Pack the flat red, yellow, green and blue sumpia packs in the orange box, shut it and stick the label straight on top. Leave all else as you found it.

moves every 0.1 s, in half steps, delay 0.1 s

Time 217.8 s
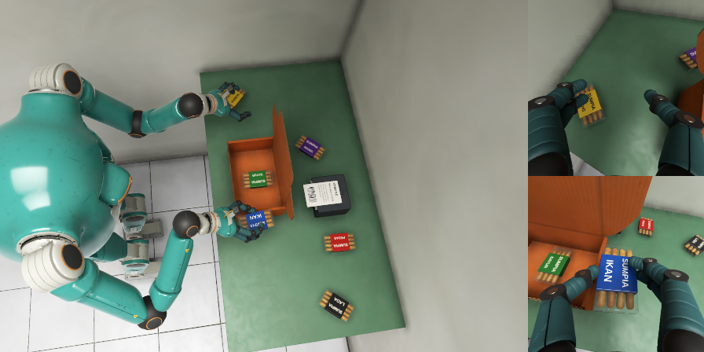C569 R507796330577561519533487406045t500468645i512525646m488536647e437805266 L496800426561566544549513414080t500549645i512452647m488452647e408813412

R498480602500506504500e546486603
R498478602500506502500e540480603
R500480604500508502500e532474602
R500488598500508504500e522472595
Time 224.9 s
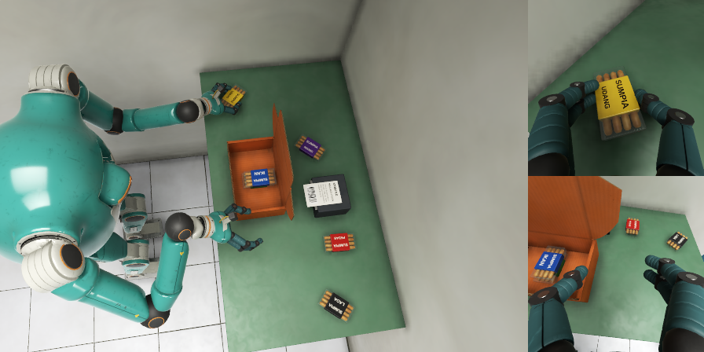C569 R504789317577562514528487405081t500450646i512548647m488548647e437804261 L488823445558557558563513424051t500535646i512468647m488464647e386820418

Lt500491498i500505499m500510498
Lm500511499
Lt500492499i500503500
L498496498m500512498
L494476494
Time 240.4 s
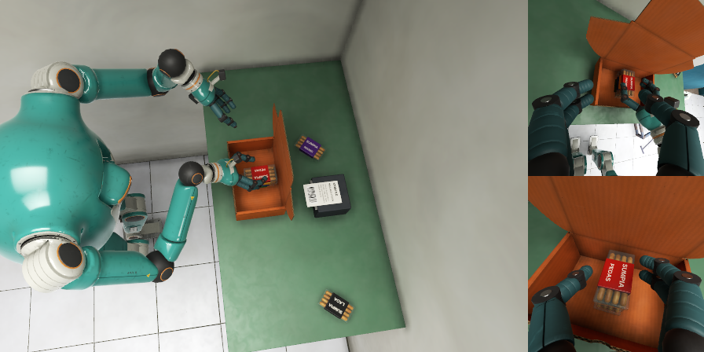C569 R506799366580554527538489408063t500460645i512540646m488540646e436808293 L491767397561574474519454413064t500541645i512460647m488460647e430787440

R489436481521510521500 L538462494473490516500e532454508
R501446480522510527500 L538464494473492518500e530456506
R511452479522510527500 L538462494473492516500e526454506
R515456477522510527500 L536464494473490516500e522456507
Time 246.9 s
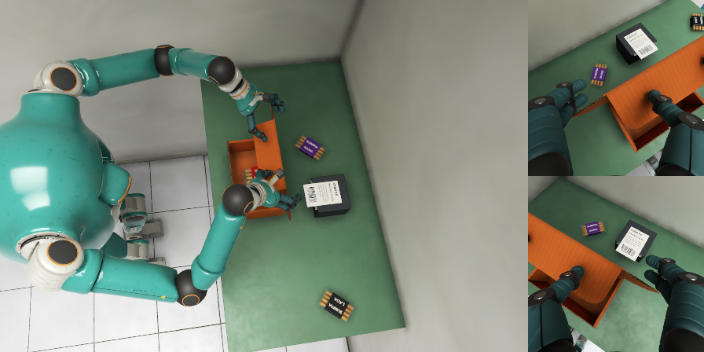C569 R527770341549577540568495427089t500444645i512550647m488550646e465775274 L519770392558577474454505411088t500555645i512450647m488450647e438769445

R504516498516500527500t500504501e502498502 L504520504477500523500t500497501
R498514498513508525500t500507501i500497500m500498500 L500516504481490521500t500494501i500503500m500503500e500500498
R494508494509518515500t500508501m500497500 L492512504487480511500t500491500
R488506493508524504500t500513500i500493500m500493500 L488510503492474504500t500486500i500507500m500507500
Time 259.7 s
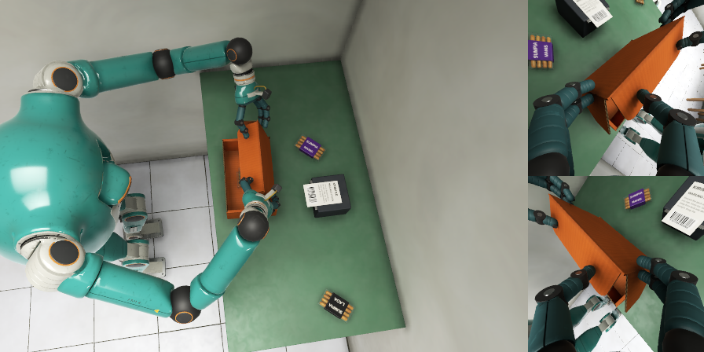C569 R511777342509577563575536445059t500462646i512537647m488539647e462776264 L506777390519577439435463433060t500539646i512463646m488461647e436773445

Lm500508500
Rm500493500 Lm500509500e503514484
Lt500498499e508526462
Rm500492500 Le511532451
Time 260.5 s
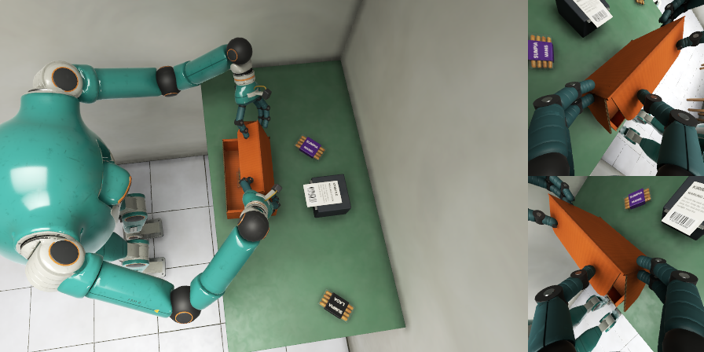C569 R511777342509577563575536445059t500462646i512537647m488538646e462776264 L507777390519577439435463433060t500539645i512463646m488461647e439780433

Rm500492500 Lt500497500m500510499
hold
Lm500511499
hold
R498502502502500500500 L500504496498500500500t500496500
R496500492504506498500 L496502506496494496500
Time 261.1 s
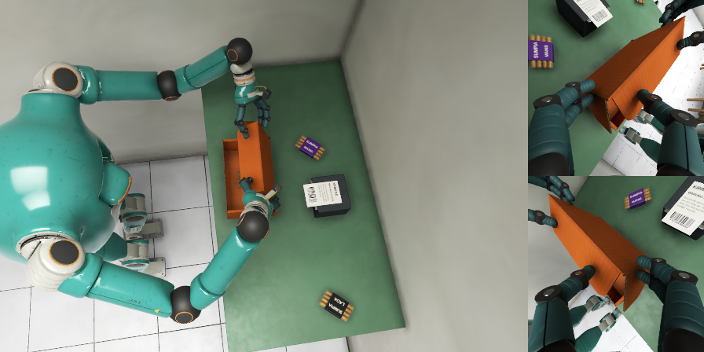C569 R511777341509577563575536444059t500461646i512537647m488538647e462776263 L507777391519577439435463433060t500539645i512463646m488462647e439781430

R495500486502508500500 L493502512498492500500m500511499e485508519
R495500488495508510500 L493502512503492510500e496486528
R498500492491506518500 L498502508507494520500e509468525
R500504496489504521500m500498499 L500504504507496524500t500496499m500503500e515462519
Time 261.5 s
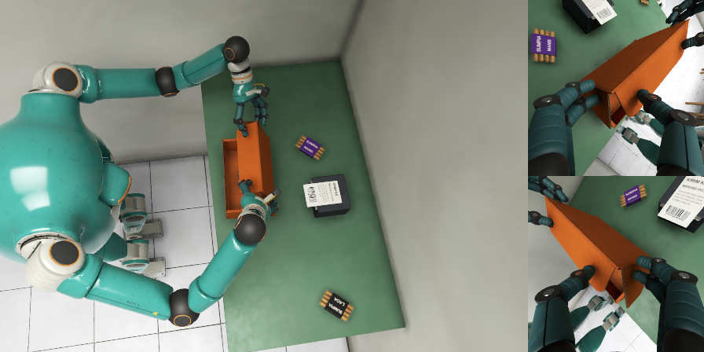C569 R510777339509579561570538440056t500461646i512537647m488532647e461777262 L505777392519578441440462430056t500539646i512463646m488469646e438781433

R500504502491502520500m500500499 L500502500505496520500m500501500e511466515
R501502512499500510500m500502500 L503504490500498508500m500499500
R501502520506500500500m500503500 L505504482494500498500m500498500e498500506
R499504522508500494500t500501500 L503506478492502494500t500497500m500498500e493506510
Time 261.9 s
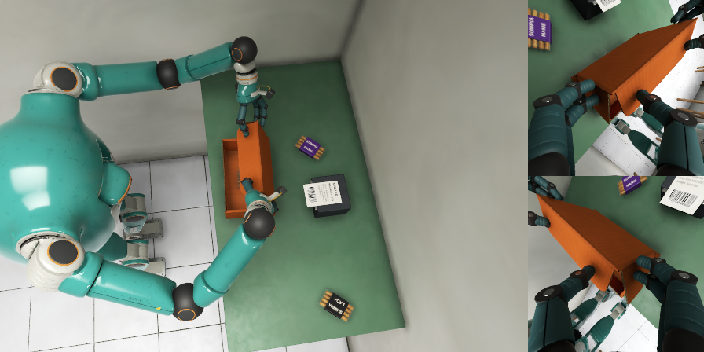C569 R510778340502581558565543438057t500461646i512537647m488533646e464773265 L505777392511581443446457428054t500536645i512462646m488468646e440775436

R499502520508498494500m500502501 L503506478492502494500m500498500e494508508
R501504516508498496500 L503506480494502496500t500500501m500499501e494506506
R501504514 L503506482496502498500t500501501i500505501m500500501e496504504
Rm500494500 Lt500501501i500506501
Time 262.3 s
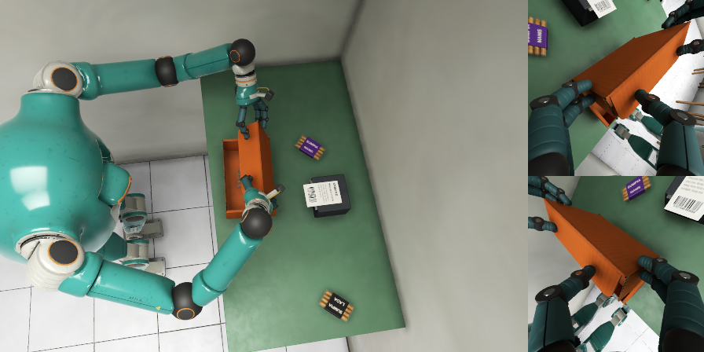C569 R510778342504579561566544439061t500462646i512538647m488542647e463775266 L506777389514579440444456429058t500535645i512458646m488462646e439775439

Ri500498500m500492500 Lt500502500i500508500
Rm500491500
Rm500489500 Lt500502500i500509499m500504500
Li500509500
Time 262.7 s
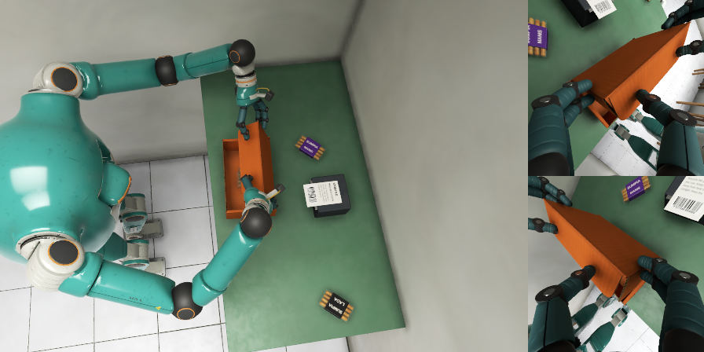C569 R510778343505579561566544439061t500462646i512538647m488543646e463775266 L506778389514579440444456429060t500537645i512459647m488461647e439775439

R496504508506498494500m500487500 L497506490496502494500i500510500
R486510507509496484500i500498500 L489512489495504484500t500501501e473524520
R478514507511496477500m500486500 L479516489493504476500i500510500m500504501e456534533
R473518508512498473500m500485500 L475520489494504472500i500510499m500504501e450544527
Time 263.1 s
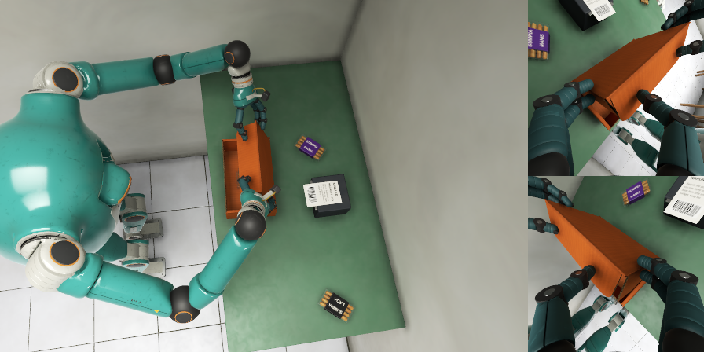C569 R507779342512576564570539440061t500462646i512537647m488542647e459780262 L503779389522576439440461430060t500539646i512461647m488462646e433779444

R475518509510498473500m500484500 L477520487496504472500m500505501
R475520509510496473500m500484499 L477522487496504472500
R475520509510496473500m500483499 L477522487496502470500t500499500i500510499
R475520509508498470500t500500499i500498499m500482498 L477522487498502470500
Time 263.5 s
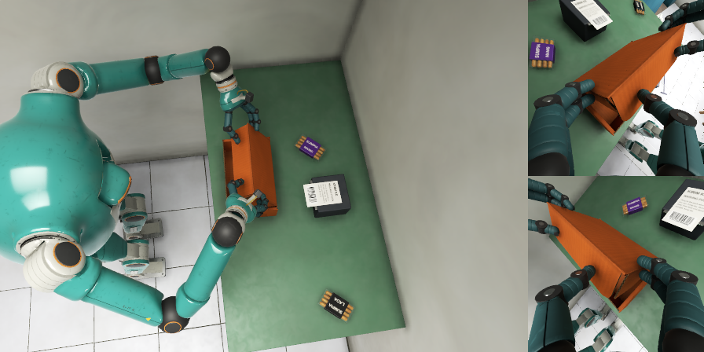C569 R503783342526570566576528441060t500462646i512537647m488541647e453786258 L499782389536570438434472430060t500540646i512462647m488461647e425786447

R475520509506498470500 L479522487500502470500t500498500m500506500
R477520509506498472500m500481498 L481524487500502470500t500498499i500509498
R477520509506498472500m500481498 L481524487502502470500
R477520509504500470500m500480498 L483524485504502470500m500506499
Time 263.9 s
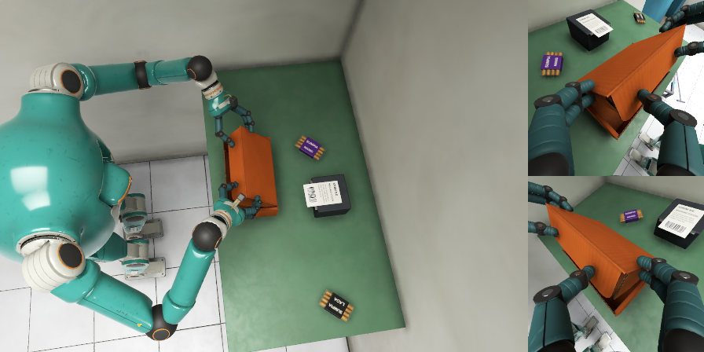C569 R499788342542561567580511440060t500461645i512536646m488540647e441796252 L495787389553561440431489428060t500539645i512463647m488462647e410797449

R479520509502500470500i500499500 L483522485504500470500t500498500i500510499
R481520511500500470500t500500501m500480497 L483524487506500472500t500498500m500507499
R481522511500500472500 L485524487506500472500i500510499m500507500
R483520511500500474500t500501501m500481497 L487522485506498472500
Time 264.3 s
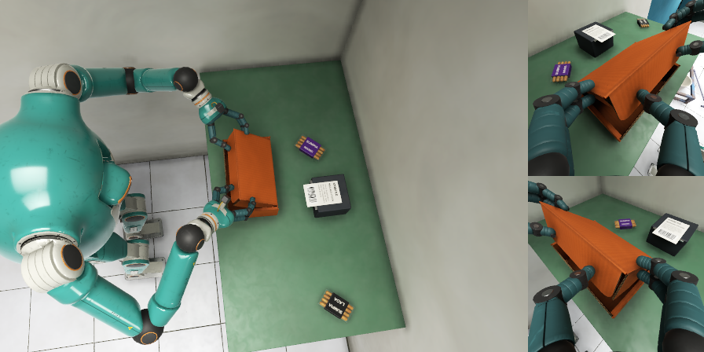C569 R496793341556552565578493438059t500461645i512536646m488538647e431803250 L492792388565552445433506426058t500538645i512463646m488462646e398805447

R485516511499500478500i500500501 L489518485505498478500
R489508511499500484500 L493510488505502486500
R493502512m500481496 L497506488502504492500
Ri500501500m500480496 Lt500500501
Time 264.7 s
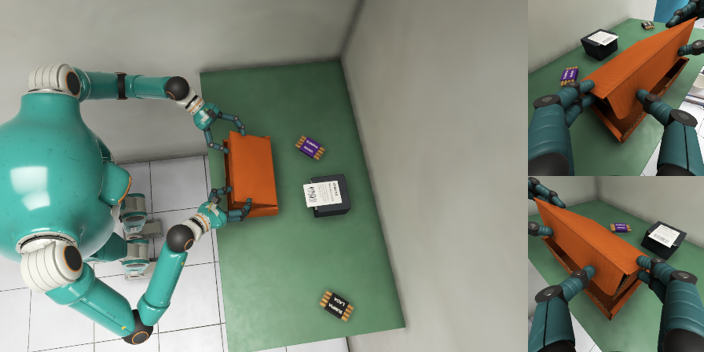C569 R494795342563547562575484436059t500462646i512536647m488538647e425806250 L490795388572547448436516425058t500537645i512462646m488462647e392808446

R495498510
Li500511499
Lm500507499
Le501510486
L501500490498502498500m500508499e500522464
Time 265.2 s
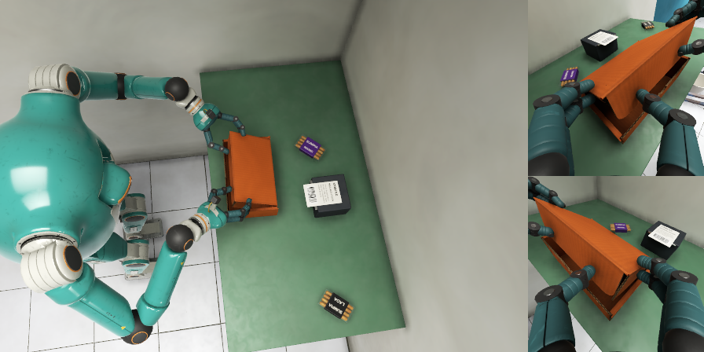C569 R494795342563547562575484436059t500462646i512537647m488538647e425807250 L490795388572546448435516425058t500538646i512462646m488462647e391809445

Le501530446
Lt500501500e504530438
Rm500480495 Le504526436
Rt500501500 Li500511499e505518448
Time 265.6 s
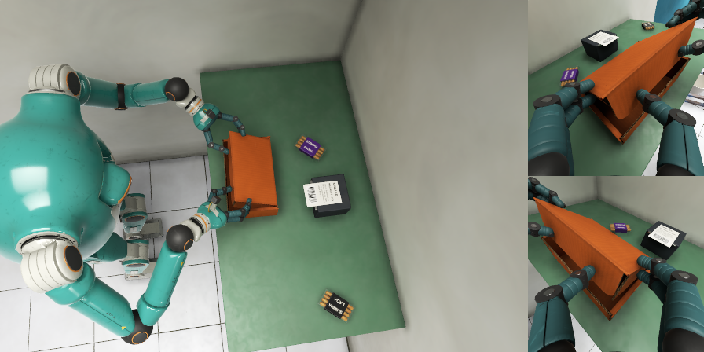C569 R494795342563547562575484436059t500462646i512537647m488538647e425807250 L490795388572546448436516425058t500538646i512462647m488462647e391815433

Rm500480495
hold
Rt500502500m500480496
Li500511499
hold
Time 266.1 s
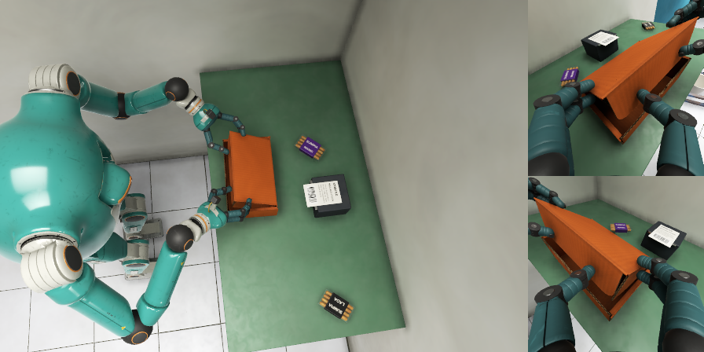C569 R494795342563547562575484436059t500461646i512537647m488537646e425807250 L490795388572546448436516425059t500539646i512463647m488462647e391816430

R495498510502496494500 L497500488500504496500
R491504510503496486500m500479496 L493506488501504488500t500499500
R487512509503498482500 L491512487501504482500m500509500
R487514509501500484500 L491516487503502484500i500512499
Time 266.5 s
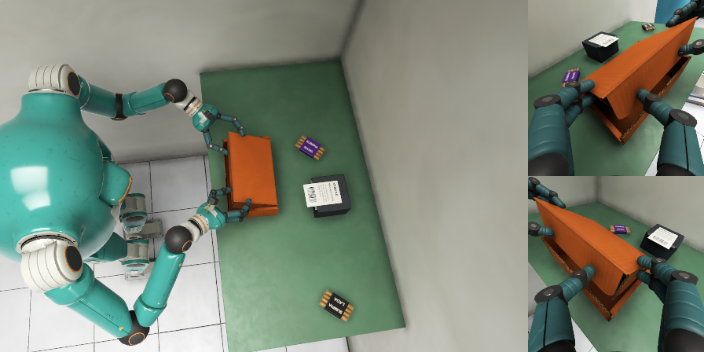C569 R493797341566541563574479436059t500461646i512537647m488537646e420809250 L489797388575541449437521425059t500539646i512463647m488462647e386817429

R489516509499500488500t500502500 L491518487507502490500t500499499
R491518510496498492500t500503500 L493520488506502494500m500509499
R491518510492498498500 L493520490506502500500
R491516512490496505500 L492516494510504509500
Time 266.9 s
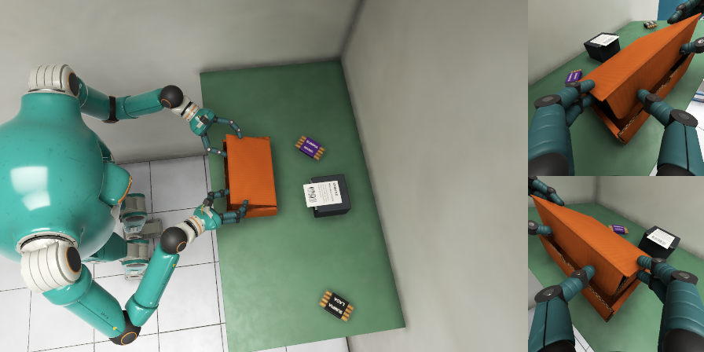C569 R492801341569540561572473436059t500461646i512537647m488537646e416811250 L488800388578540451439527425058t500538645i512463647m488462647e382818428

R493510520489494509500e532490508 L494512502509506511500t500499500
R494506532e531496520 L497508514506506508500
R494500542m500479497 L497504524i500508499
R493498544t500503499 L497502524t500500501
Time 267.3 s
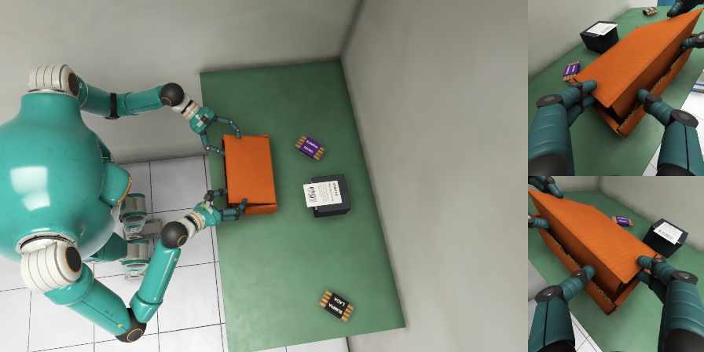C569 R491804344566547559574472439059t500461646i512537647m488537646e419810252 L487803391574548453436527428056t500538645i512466647m488463647e383817431

R496494538t500503499m500480497 L499500520i500506499
R496496528 L499500510
R497496520 L500502502i500505499
L498502498m500508498
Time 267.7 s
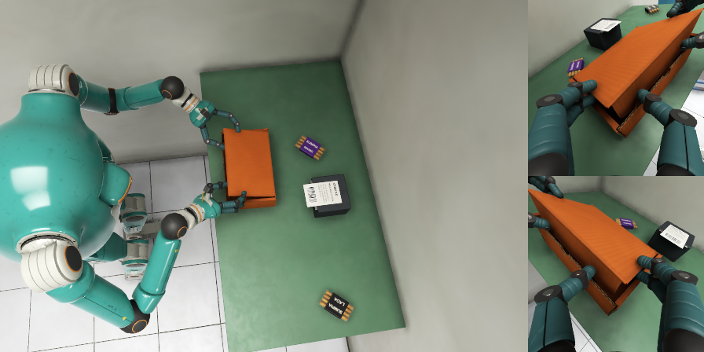C569 R490803350566547559574472439058t500462645i512537647m488536647e421812258 L487802396574548452436527428057t500539646i512466646m488463647e382816435

Lt500499500i500504499
Rt500503500m500482497 Li500503499
R497496510m500483497
R496494504t500501500i500502500m500486497 L496498496t500502500i500499500m500506499
R489490487502494500500t500500501 L488494507500500500500
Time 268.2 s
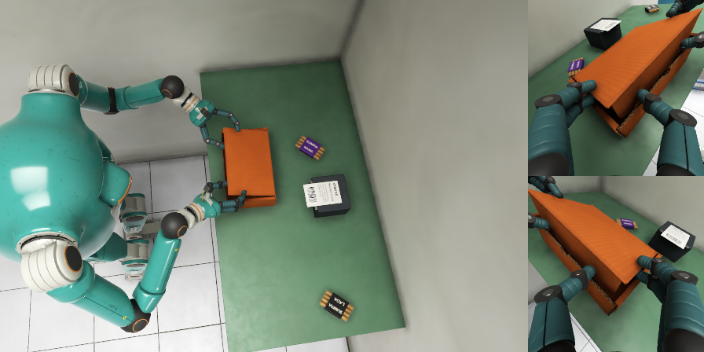C569 R490803350566547559574473439058t500462645i512537647m488535647e421812258 L486803396574548452436527428057t500538646i512465646m488462646e382816435

R486482473m500488498 L481484515t500503500i500499501m500505500
R487468479500498498500t500499500m500493499 L483468513502500498500i500498501
R490456491498500496500m500508502 L492456508502498496500i500498501m500499501
R496452498496500496500m500514502e534484504 L498452502502498496500i500497500m500495501
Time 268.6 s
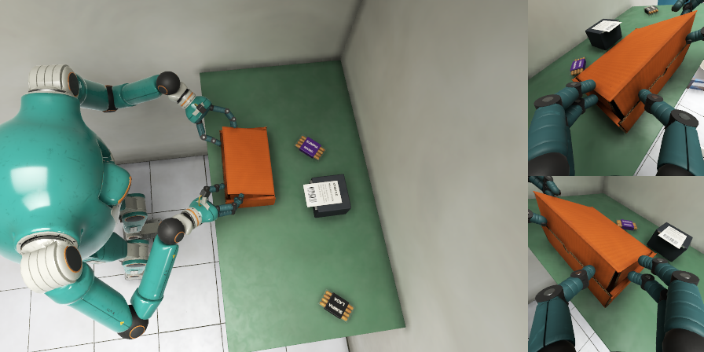C569 R488798346565546561575473440053t500461646i512539647m488524645e422810254 L483798398574547453437528428059t500541646i512463647m488467646e382814438

R504454500496500496500t500499500m500514502 L504454500504500496500t500499500m500494501
R518460503496500496500 L518458501504500496500e544488505
R530472504496500498500m500505500 L530472502504500498500
R538490504496502498500 L538492502504500498500
